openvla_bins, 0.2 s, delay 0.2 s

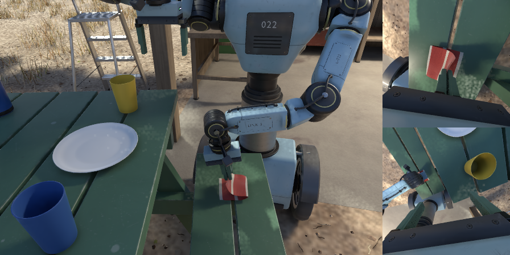R -77 -217 735, 5 83 55, -96 -11 25, 110. L 122 161 874, 25 82 52, -97 17 20, 2. Camera 1114, -5 -83 -55

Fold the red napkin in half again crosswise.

128 128 128 128 128 128 255 123 134 133 128 128 128 0
